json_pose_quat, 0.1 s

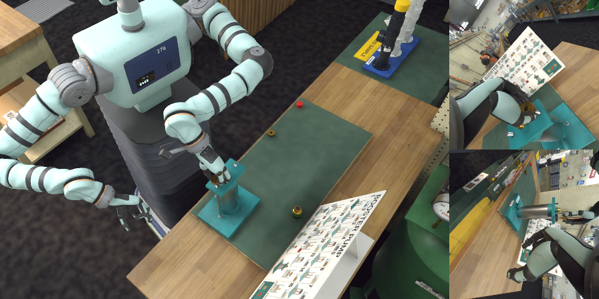R 397 -308 163, 56 -15 -82, 27 96 0, 32, tips 13 8 105, 13 70 106, 5 37 62. L 481 -89 262, -1 0 -100, -96 -28 1, 18, tips 13 -23 104, 18 -53 105, 3 -56 105. Base. Camera 949 -385 1144, -48 35 -80, 64 76 -5
{"right": {"position": [0.397, -0.308, 0.163], "rotation": [0.300, 0.129, 0.944, -0.039], "gripper": 0.032, "thumb": [0.013, 0.008, 0.105], "index": [0.013, 0.070, 0.106], "middle": [0.005, 0.037, 0.062]}, "left": {"position": [0.481, -0.089, 0.262], "rotation": [0.002, 0.800, -0.600, -0.004], "gripper": 0.018, "thumb": [0.013, -0.023, 0.104], "index": [0.018, -0.053, 0.105], "middle": [0.003, -0.056, 0.105]}, "base": [0.000, 0.000, 0.000]}

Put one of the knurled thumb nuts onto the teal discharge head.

{"right": {"thumb": [0.013, 0.009, 0.105]}, "left": {"position": [0.481, -0.092, 0.255], "gripper": 0.004, "thumb": [0.014, -0.037, 0.101], "index": [0.017, -0.045, 0.102], "middle": [0.003, -0.051, 0.103]}}
